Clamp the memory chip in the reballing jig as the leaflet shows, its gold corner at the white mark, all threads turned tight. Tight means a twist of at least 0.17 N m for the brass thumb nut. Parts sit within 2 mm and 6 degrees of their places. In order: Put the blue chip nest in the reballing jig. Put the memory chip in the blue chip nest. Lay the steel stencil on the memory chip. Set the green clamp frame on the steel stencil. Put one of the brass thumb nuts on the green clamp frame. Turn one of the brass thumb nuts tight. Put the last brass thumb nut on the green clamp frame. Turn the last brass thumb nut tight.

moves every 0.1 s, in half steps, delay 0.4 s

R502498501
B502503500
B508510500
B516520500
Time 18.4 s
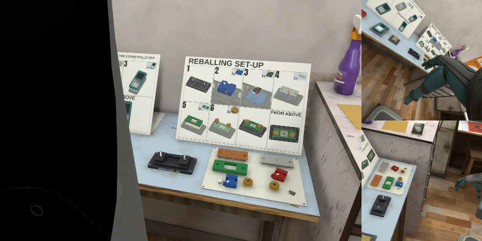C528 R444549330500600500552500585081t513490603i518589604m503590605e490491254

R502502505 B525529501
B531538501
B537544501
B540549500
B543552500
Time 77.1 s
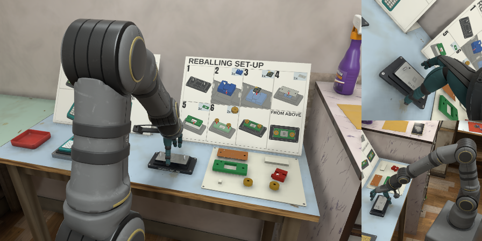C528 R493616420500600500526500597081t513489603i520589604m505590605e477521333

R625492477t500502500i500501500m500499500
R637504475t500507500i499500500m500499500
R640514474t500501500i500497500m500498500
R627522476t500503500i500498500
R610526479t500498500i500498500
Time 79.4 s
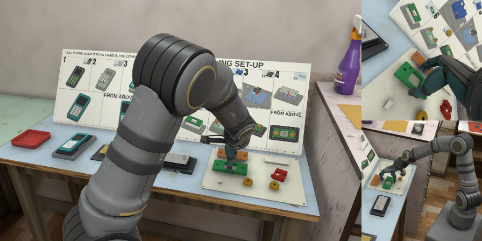C528 R536619412500600500525500597057t513505605i520574606m505574605e499527332

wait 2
Rt500505500i500496500m500495500
hold
Ri500496500m500495500
Rt500504500i500496500m500495500
Rt500504500i500495500m500495500
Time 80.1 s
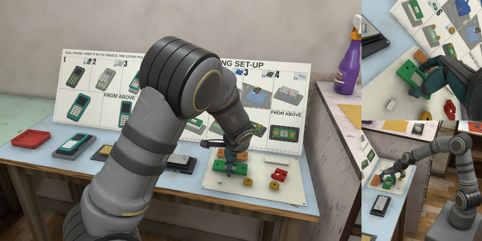C528 R536622412500600500526500597057t513505605i520574606m505574605e501528332

Rt500504500m500495500
Rt500499500i500495500m501500500
Rt500502500i500499500m500499500
Rt500508499i500497499m500497499
Rt501514498i500495499m499494498
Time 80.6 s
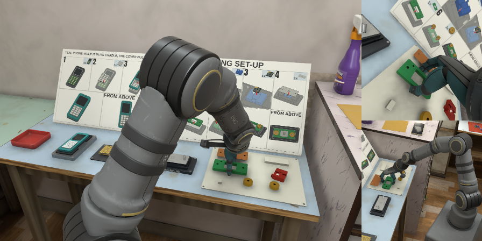C528 R536622412500600500526500597045t513510605i520568606m505567605e501528332

R500492500t501515498m500493498
R500478500t501515498i499493499m500492498
R490464502
R472454506
R443450511m500493499
R413448516
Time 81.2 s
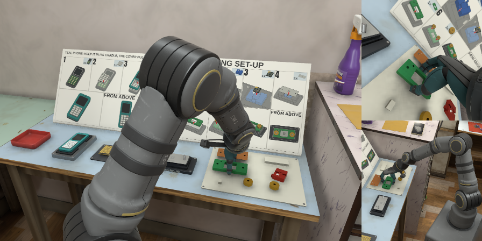C528 R536622412500600500525500597042t513512604i520566605m505566605e500528332

R390450521
R373456524
R367466525
R365476525
R378492522
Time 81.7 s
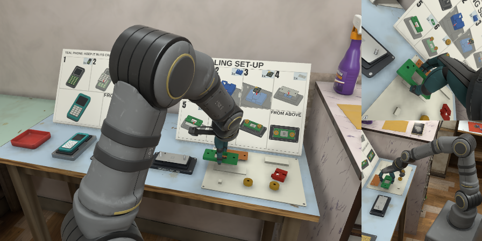C528 R526613414500600500526500597041t513512604i520566605m506566605e492524331

R398508519
R427522514
R457530509
R479528505
R494520503
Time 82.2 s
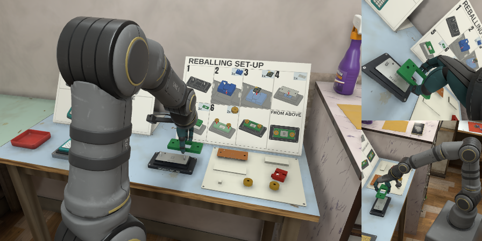C528 R500608419500600500525500597041t513512604i520566605m506566605e478520328

hold
hold
hold
hold
hold
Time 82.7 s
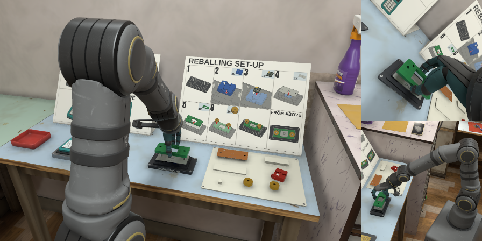C528 R493612420500600500525500597041t513512604i520566605m506566605e477520331

hold
R501500498499498497500
R499502497
R499506497497498496500
R500508500
R502508501
hold
R502502501
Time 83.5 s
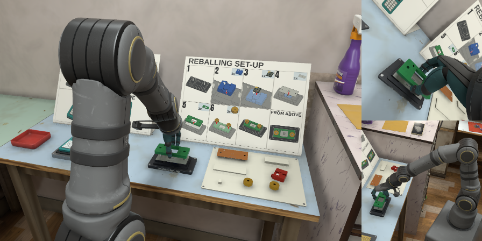C528 R493613420501600500525500597041t513512604i520566605m506566605e477521331

R500502500
hold
R499500497
R502500496
R504500497
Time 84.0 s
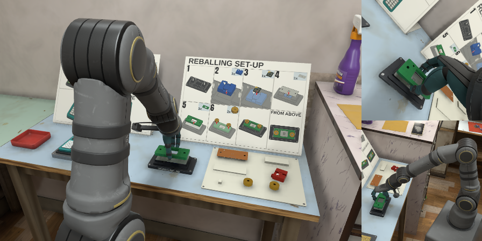C528 R493614420502600499525501597041t513512604i520566605m506566605e477521332

R503502499
R502502501
hold
hold
hold
